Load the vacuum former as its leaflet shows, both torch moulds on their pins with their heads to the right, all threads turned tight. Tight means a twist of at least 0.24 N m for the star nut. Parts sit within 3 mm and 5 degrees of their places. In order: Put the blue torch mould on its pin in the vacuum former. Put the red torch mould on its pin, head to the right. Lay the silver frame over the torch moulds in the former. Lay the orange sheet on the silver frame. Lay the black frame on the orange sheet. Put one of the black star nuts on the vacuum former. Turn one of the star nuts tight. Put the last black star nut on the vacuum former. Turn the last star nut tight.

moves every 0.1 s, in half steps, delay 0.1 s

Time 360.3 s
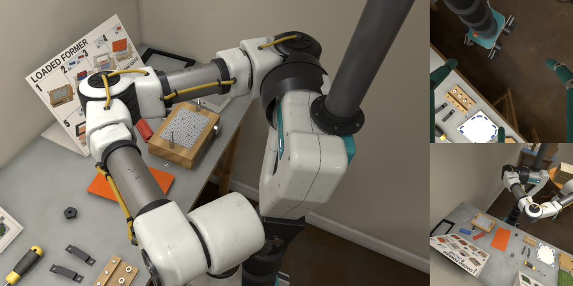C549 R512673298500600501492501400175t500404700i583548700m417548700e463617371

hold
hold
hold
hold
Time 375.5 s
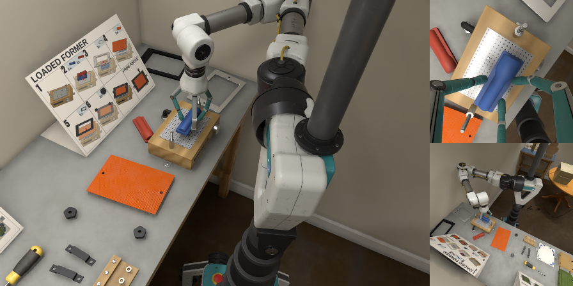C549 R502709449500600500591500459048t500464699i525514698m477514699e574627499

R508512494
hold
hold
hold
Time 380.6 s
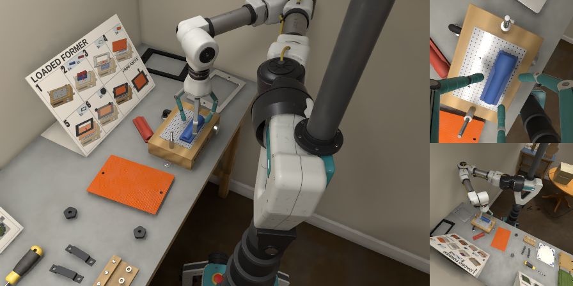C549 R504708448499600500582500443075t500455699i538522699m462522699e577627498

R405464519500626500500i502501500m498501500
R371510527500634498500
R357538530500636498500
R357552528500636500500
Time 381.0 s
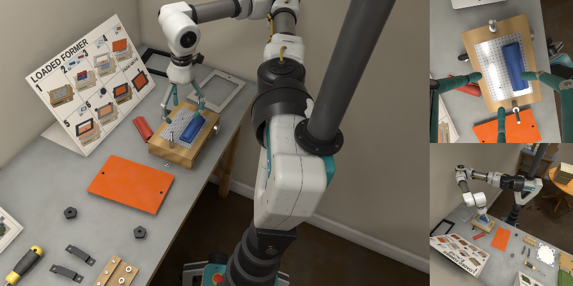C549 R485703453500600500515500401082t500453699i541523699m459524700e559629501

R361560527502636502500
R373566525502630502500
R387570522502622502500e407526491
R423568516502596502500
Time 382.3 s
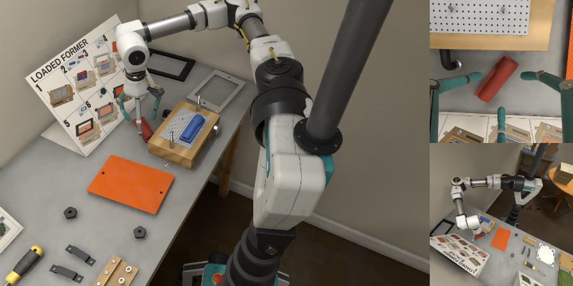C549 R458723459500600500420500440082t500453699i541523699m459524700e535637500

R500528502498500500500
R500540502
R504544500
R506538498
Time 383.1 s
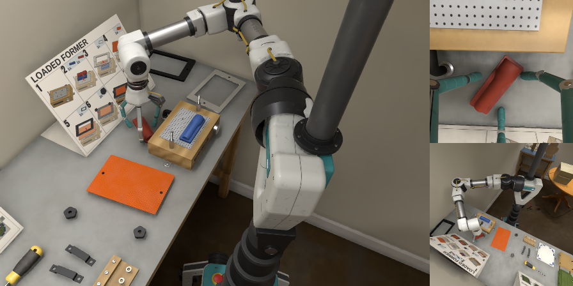C549 R458732459500600500420500440082t500453699i541523699m459523699e535639500

Rt500502500i498499500m502499500
Rt500505500i496498500m504498500
R502500498
Rt500505500i496498500m504498500
Rt500505500i496498500m504498500
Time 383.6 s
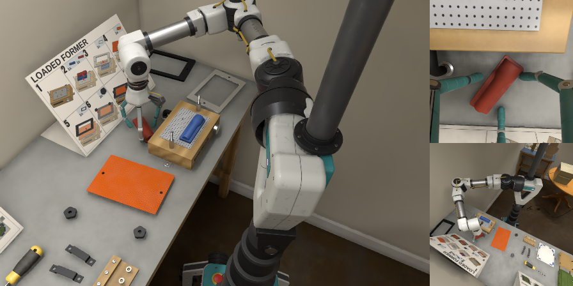C549 R458732459500600500420500440076t500456699i538522699m461522699e535639500

Rt500505500i496498500m504498500
Rt500505500i496498500m504498500
Rt500505500i496497500m504498500
Rt500505500i496497500m504498500
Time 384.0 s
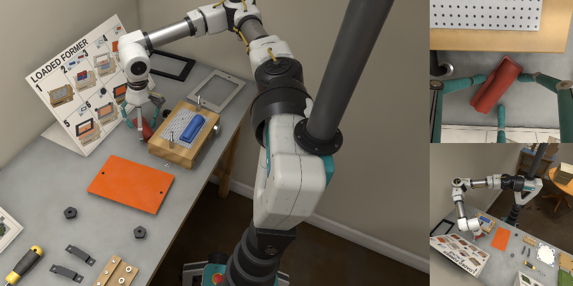C549 R458732459500600500420500440066t500462700i534520699m464521699e535639500

Rt500505500i496497500m504498500
Rt500499500i496497500m504498500
Rt500499500i496497500m504498500
Ri496497500m504498500
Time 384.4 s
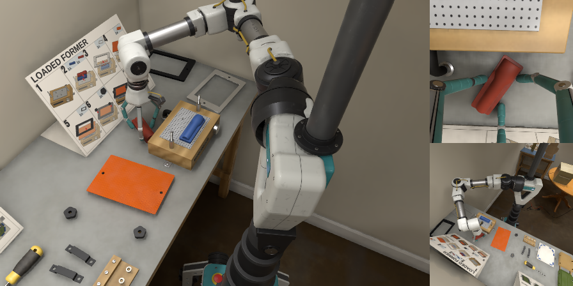C549 R458732459500600500420500440060t500463700i531518700m469518699e535639500

Ri496497500m504498500
Ri496497500m504498500
Ri496497500m504498500
Ri495497500m504498500
Rm504497500
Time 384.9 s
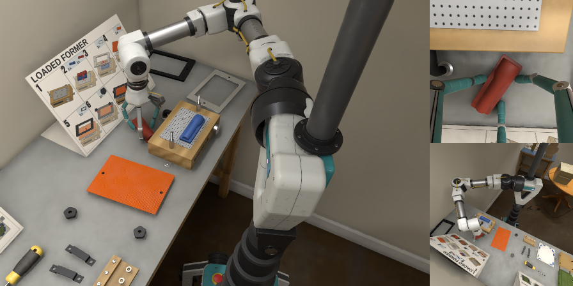C549 R458732459500600499420499440057t500462700i530517700m472516699e535639500

Ri495497500m504497500
Rm504498500
Ri495497500m504498500
Rm499500500
Ri495497500m499500500
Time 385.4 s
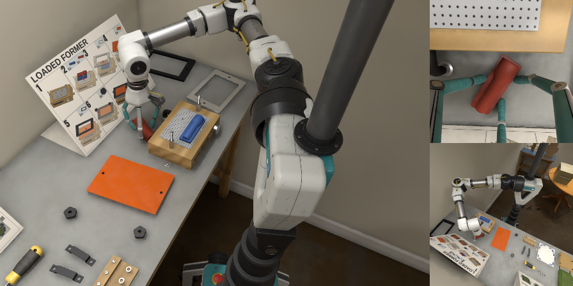C549 R458732459500600499420499440051t500462700i526516700m476514699e535639500

Ri495497500
hold
Ri495496500
hold
Ri495496499
Ri494496499
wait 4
Ri495496500
hold
hold
Rt500501500i495496499
hold
hold
hold
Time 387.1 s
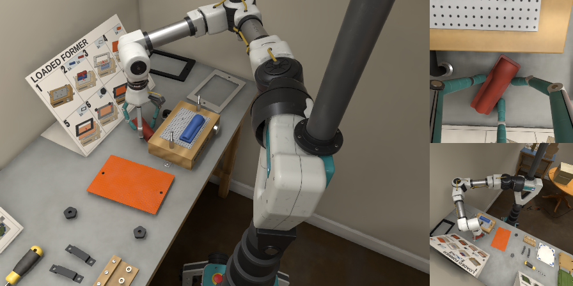C549 R458732459500600499420499440049t500461700i522514700m476514699e535639500

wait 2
Ri499498500m501499500
Rt500506499i493495498m506496499
Rt500510498i488492496m512493497
Rt500511498i487491496m512493497
Rt500512498m509493497
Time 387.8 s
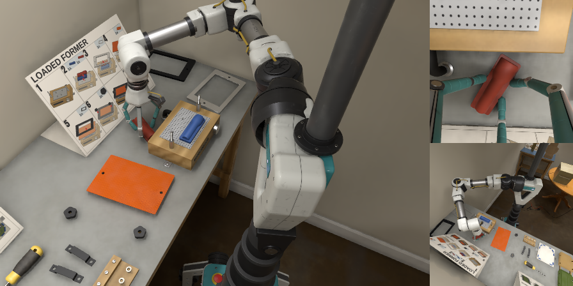C549 R458732459500600499420500440042t500462699i517513699m481513699e535639500

Rt500511498i494490497m505493498
Ri495490498m503492498
Ri496490498
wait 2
R500486500500488502500i496489498m503492498
R498470502500476502500
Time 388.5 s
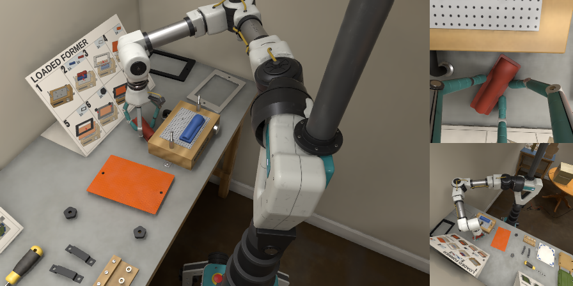C549 R458732459500600500420500440040t500462699i516513699m483512698e534639500

R496450502500456502500
R496434502500440500500i497490498m501492499
R502420506500422500500
R513412509500410500500
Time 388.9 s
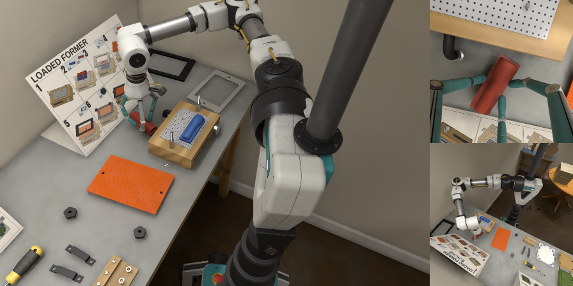C549 R457723460500600499443499418040t500461699i516512699m482511698e536637500

R531410512500402500500
R549416511500396500500i498489498m501492498
R568432506500394500500
R584452502502394500500
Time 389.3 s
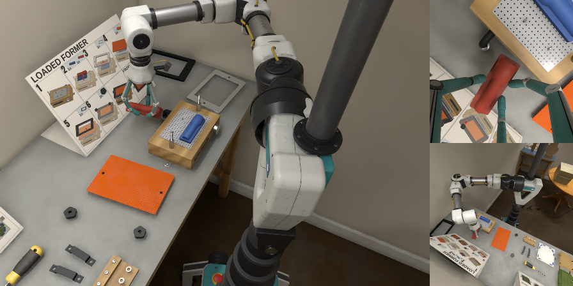C549 R464709462499600499498499400040t500461699i516511699m482511698e544633501

R594472493502396498500
R599486487502396498500
R597500479500396498500e588482497
R593508473500398500500e584486492
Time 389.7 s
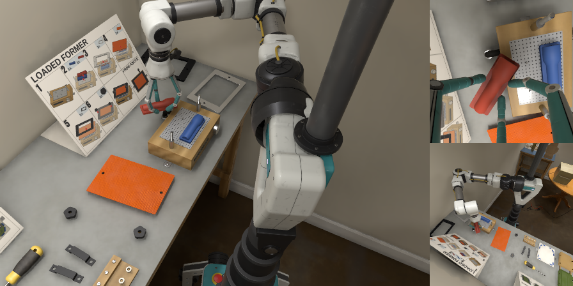C549 R478706461500600500548500413040t500461699i517511699m482510698e555630502

R580516470500408500500
R567520470500422500500
R549522475500440498500
R535522482498456498500
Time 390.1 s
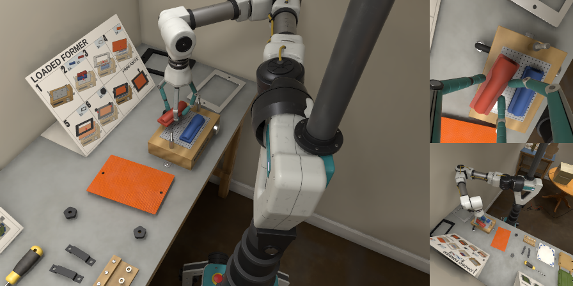C549 R491709457500600500585500448040t500461699i517511699m482510698e566628500

R519516489
hold
R504500496500496500500
hold
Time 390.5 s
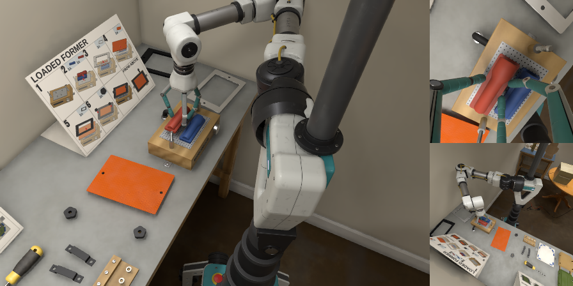C549 R494712456501600500592499461040t500461699i517511699m482510698e569627500

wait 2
R502498496
R504498496504502500500
R504502494
R504504494
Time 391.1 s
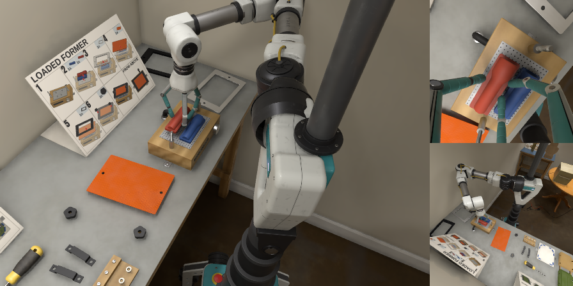C549 R494712456501600500592499461040t500461699i517511699m482510698e569627500

R504508496
R502510498
R502510498
R502510498
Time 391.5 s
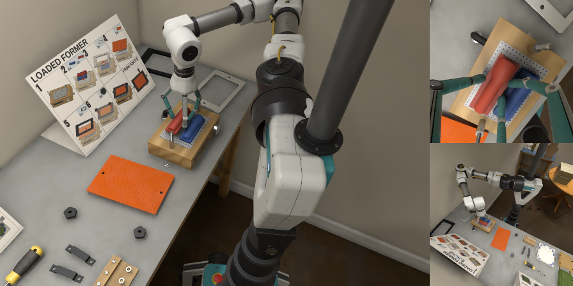C549 R494714455501600501592500460040t500461699i517511699m482510698e568627500

R502512498
R502512498
R502508496
R502504496t500514498m500493500
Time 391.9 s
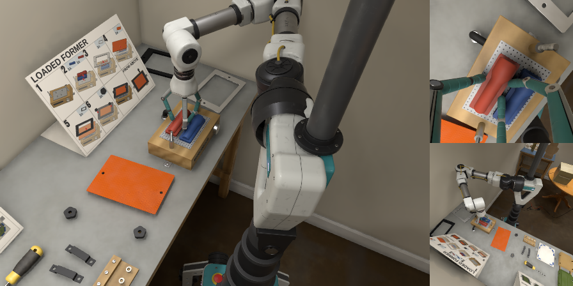C549 R494716455501600501592500461040t500460699i517510699m483510697e568627500

R502496498
R502496498
hold
hold
hold
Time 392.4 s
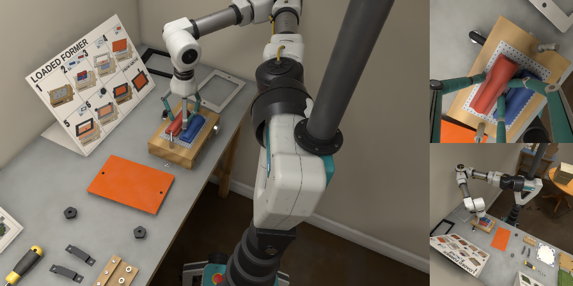C549 R494716455501600501592500460040t500460699i517510699m483510698e568627500

hold
Rt500508499i498495499m500496500
R502498496t500501500i500499500m500499500
Rt500499500i501500500m499500500
Rt500499500i502501500m498501500
Rt500499500i502501500m497502500
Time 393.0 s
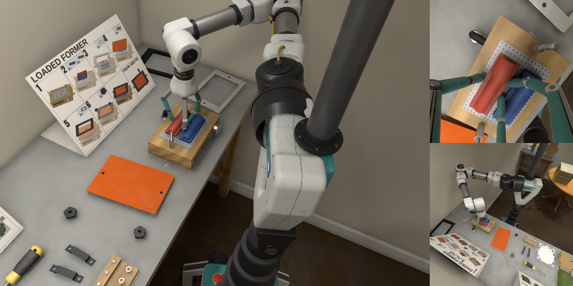C549 R494716455501600501592500460042t500458700i517510699m483510698e568627500

Rt500498500i503502500m496502500
Rt500495500i510506501m489506501
Ri518510501m482510502
Rt500499500i521511501m479512502
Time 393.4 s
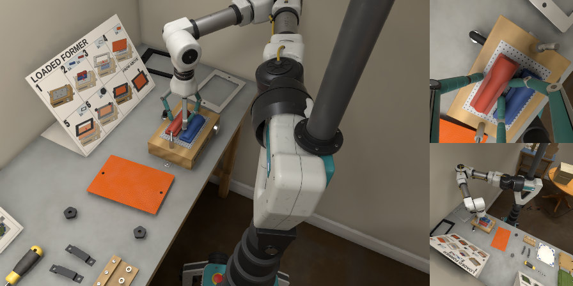C549 R494716455501600501592500460053t500454700i523513698m477512698e568627500

Rt500502500i519511501m481512502
R506496496t500504500i513511501m485513502
R508480496500500500500t500504500i509510501m486513502
R508466494t500505500i507510501m487513502
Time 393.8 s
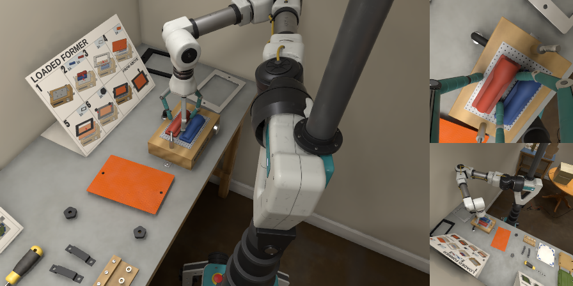C549 R493715456500600501592500461067t500456700i537517699m468515698e568627500

R508456494t500505500i503509501m489513502
R506458496i499505501m500503501
R502470496i496502501m506497500
Ri493495500m509492499
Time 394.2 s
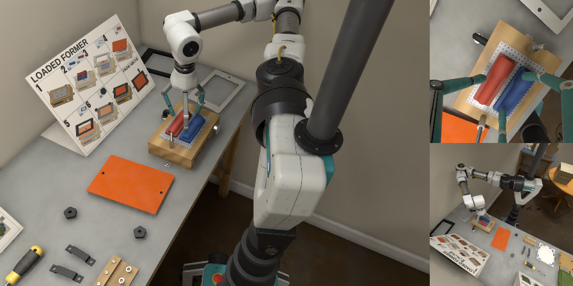C549 R494709455501600501592500461079t500462700i541526700m457527700e569627500

Ri493494500m508493499
hold
Ri498497500
hold
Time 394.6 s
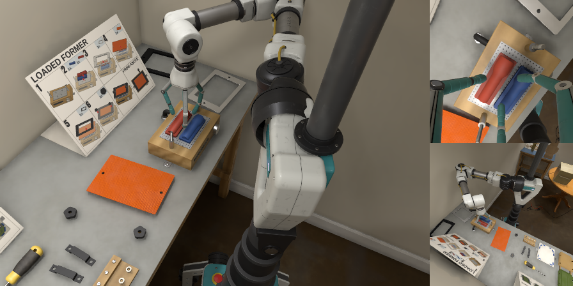C549 R494708455501600501592500460064t500462700i533519700m467519700e569627500

Rt500491501i507504500m493504501
Rt500465500i530517499m470517500
Rt500441494i556532492m444532492
Rt500429484i562536484m437536483
Rt500448483i545526482m454527482
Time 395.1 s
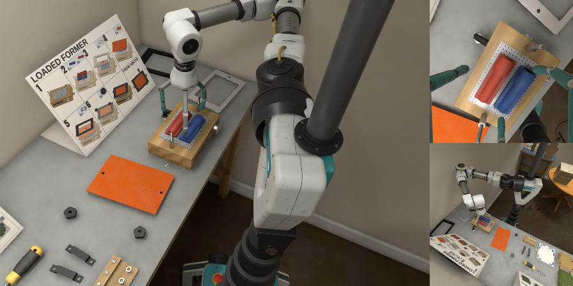C549 R494708455501600501592500460175t500402694i585549694m415549694e569627500

Ri522513488m478513488
hold
Rt500499499
R502496500t500502500i498499500m501499500
R509490512500508500500t500509503i493496504m507496504
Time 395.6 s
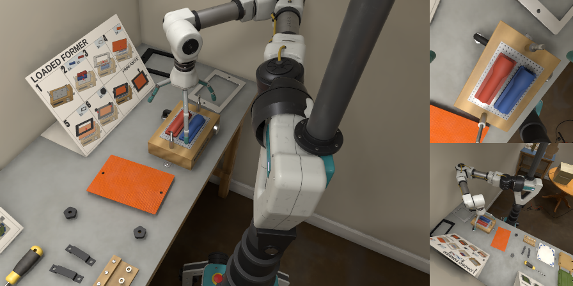C549 R494708455501600501592500460175t500375683i607562682m393562682e569627500

R518480529500520500500t500513507i489493508m511494508
R533478560500542500500t500513508i489494509m511494508
R547482590500562500500t500512509i490494509m510494509e602480468
R560492613500578500500t500512508i490494508m511494508
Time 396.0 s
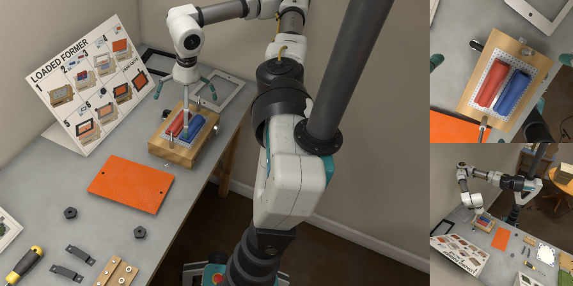C549 R496706460501600501587500451175t500388689i597556689m402556689e575625499

R567500627500586502500t500503501i495497502m505497503
R569506634502590502500t500501501i498499501m502499501e605476450
R571510636502594500500t500500501i499500500m500499500e586482455
R571516636502594500500t500506503i493496504m506496503e570488460
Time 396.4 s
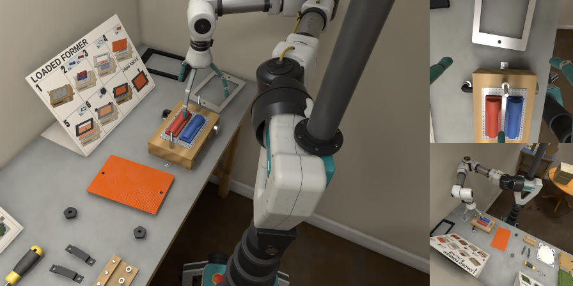C549 R506706480501600500556500417175t500396695i589551695m411552695e593621492

R569522634500594500500t500502501i501500500m499500500e550492469
R569530634502594502500t500502501i501501500m499501500e537500476
R567538631502592500500t500505502i498499501m503499501e525502485
R562548619502588500500t500501500i499499501m502499501e512508493
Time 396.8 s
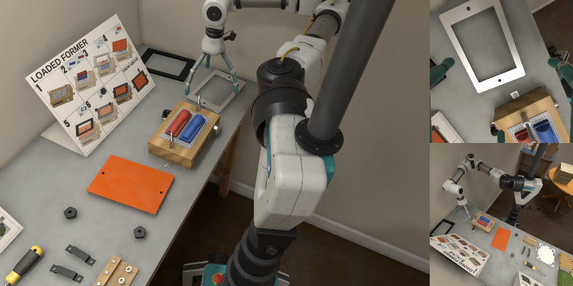C549 R519710506500600499498499400175t500400697i588551696m411551696e604619485

R554558603502582500500t500503501i495497502m505497502e498508502
R540560574502564500500t500496499i501501500m499501500e494516506
R526556545504546500500
R511538519504526500500
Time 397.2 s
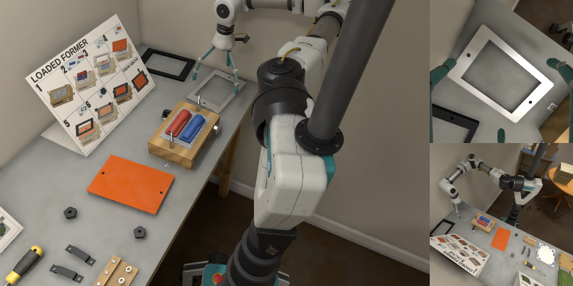C549 R527719521500600499458499409175t500402698i585549698m415549698e605620485

R504520506502512500500
hold
hold
hold
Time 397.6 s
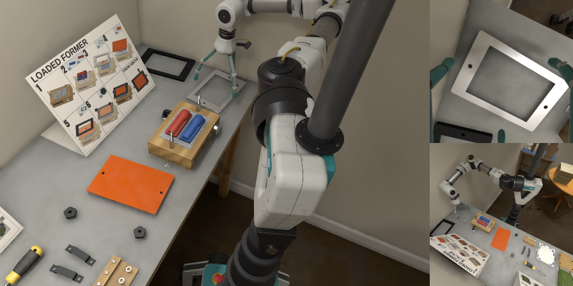C549 R528724524500600500448500415175t500400698i587550698m413550697e604622486

hold
hold
hold
R498496498
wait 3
R500508500t500503501i498499501
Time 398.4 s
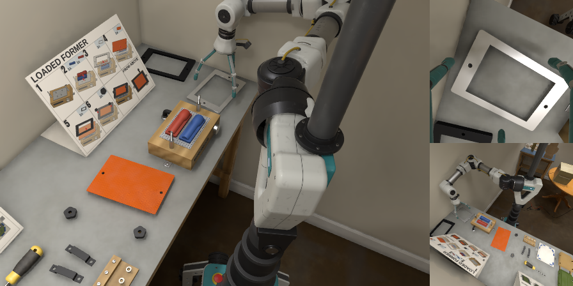C549 R528724524500600500448500415175t500400698i587550698m413550697e604622486

R502520502t500504501i497498501m501499500
R502530502t500508503i491494504m507496503
R504532502t500499500i500499500m499501500
R504530502t500498500i502501500m500500501
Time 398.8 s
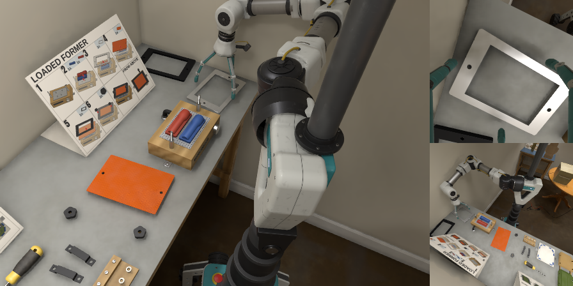C549 R528728525500600500448500415175t500406700i581547700m417548698e603622486

R502524502
R500516502
hold
hold
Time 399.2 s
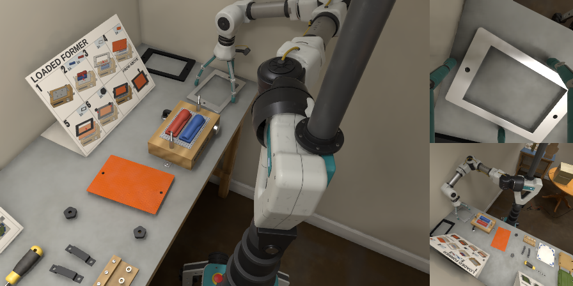C549 R529732526500600500448500415175t500402699i585549699m415549699e602623487

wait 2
Rt500507501i493496501m504497501
Rt500512501i489494501m509494501
Rt500508500m509495501
Rt500504499i501501500m505498500
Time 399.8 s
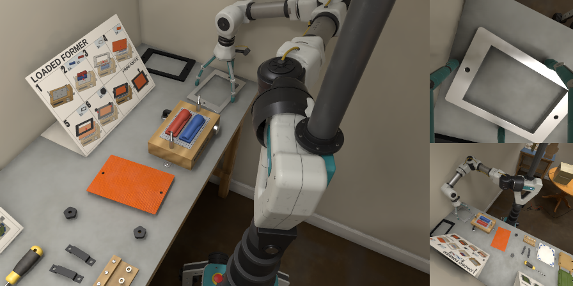C549 R529732525500600500448500415172t500409700i581546699m419546699e602623487

Rt500506502i489495504m510495504
Rt500514504i478488506m520489506
Rt500521505i467482506m529484506
Ri469483506
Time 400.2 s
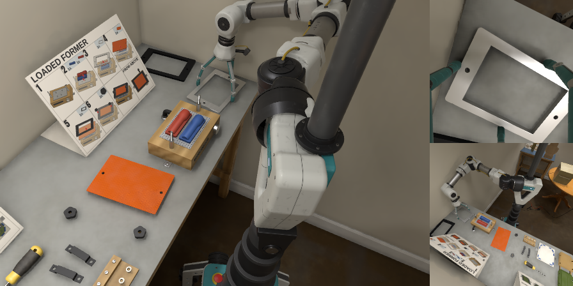C549 R529732526500600500448500415167t500412700i580545700m422544700e602623487

R500498496i469485506m529486506
Rm530487506
Ri469487505
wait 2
R500482496m531488505
R500462496e508504496
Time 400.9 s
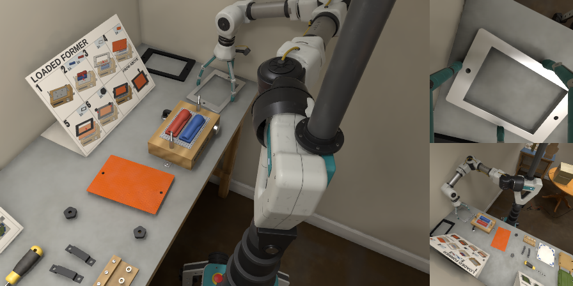C549 R529732526500600500448500415164t500414700i579544700m421543700e602623487

R498432496
R496404492t500516503i469488505
R491376482
R486360469500498500500e517476485
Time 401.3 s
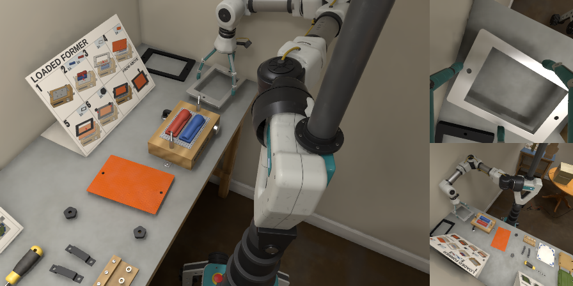C549 R528721525500600500448500415164t500415701i579544700m422544700e604621486

R477354451500496500500e513478487
R470358433498494500500i468489505m531489505e508480492
R461370416498494500500e498480498
R455382402498494500500e488484505
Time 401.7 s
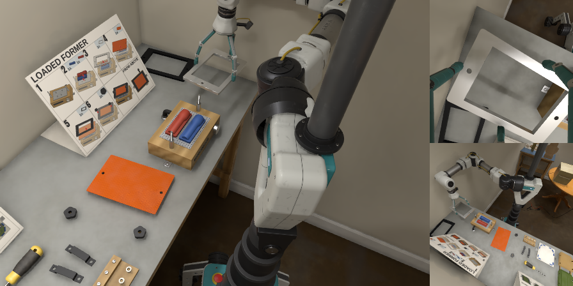C549 R524696515500600501450501413164t500416701i578545700m421544700e607616482

R448398387498494500500e481488511
R445412377498494500500e471490518
R441430369498494500500i468489506m532490506e459498526
R441446363498494500500e446500533
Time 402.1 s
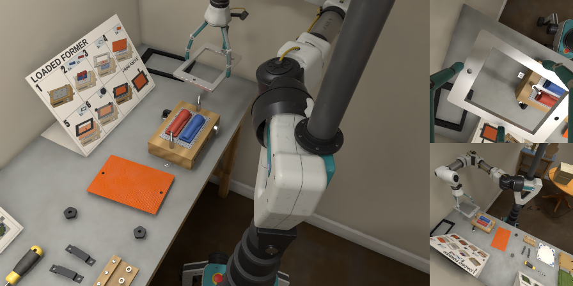C549 R516682499500600501453501412164t500416701i578545700m421545700e605614484

R438468359498494500500e434506540
R438490357498494500500t500513502i467488505m533488505e422512544
R445524365498494500500e414518543
R449554379498494500500e418522540
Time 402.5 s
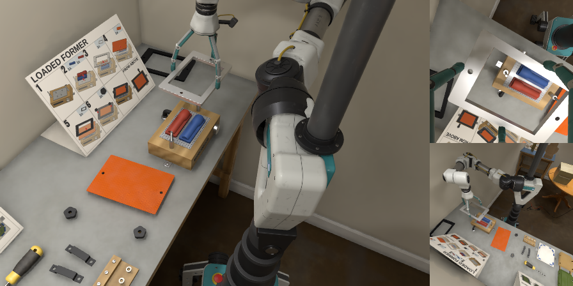C549 R505678473500600501456501410164t500418701i578547700m422547700e590615492

R465578408e437518527
R479586437496496500500
R490576466i467489505m533489505
R497558482
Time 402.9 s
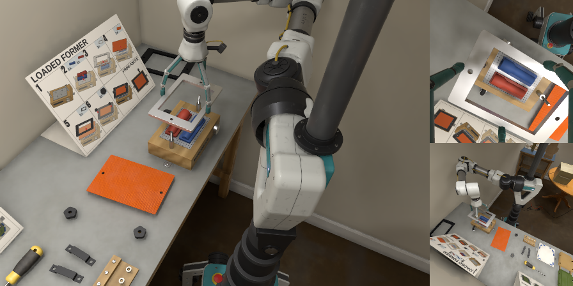C549 R500691462501600501458501409164t500418701i578547700m422547700e581618496

R500532492
hold
Rt500511502
hold
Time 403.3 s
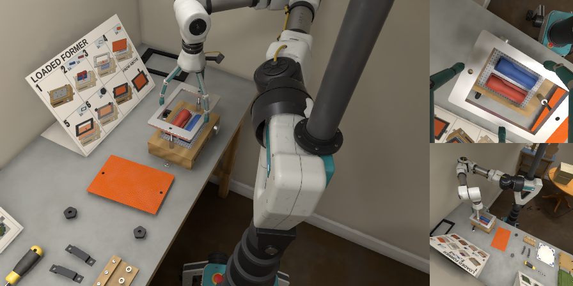C549 R499697460501600500458500409164t500418701i578547700m422547700e579618497

hold
Rt500510502i466490505
hold
R504494496
hold
Rm534490505
hold
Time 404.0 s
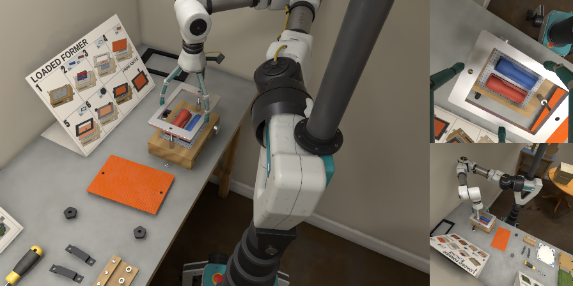C549 R500697460501600500458500409164t500418701i578547700m422547700e580618497

hold
R502496498
R502496500500498500500t500509502m535490506
R502498502
R502502500
R502506498t500508502i465491506
R502508496
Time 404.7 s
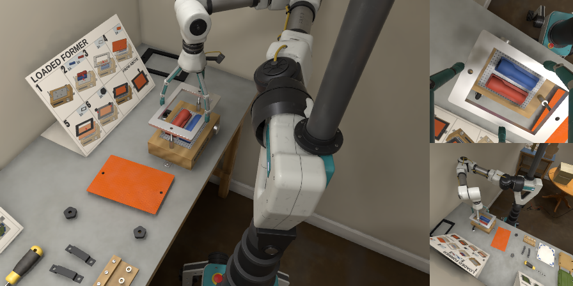C549 R500697461501600500459501409164t500417701i578547700m422547700e580618496

R502510496
R502510496
R502510498i465490505
R502508498
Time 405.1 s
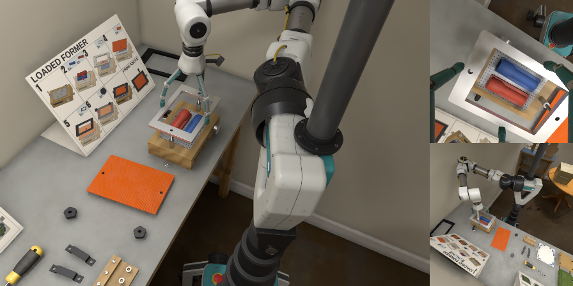C549 R500700461501600500459501409164t500417701i578547700m422547700e580618497

R502508498
R502508496
R502510496t500507501
R502510496m536490505
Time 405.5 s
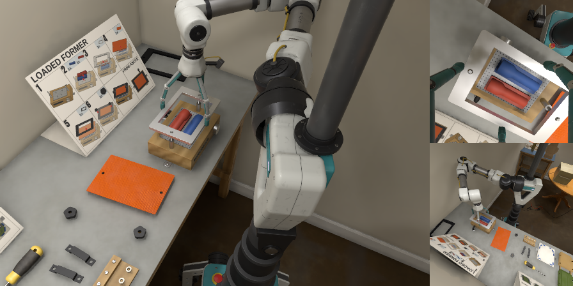C549 R500702461501600500459501409164t500417701i578547700m421547700e579618497

R502510498
R502508498
R502508498
R502508496
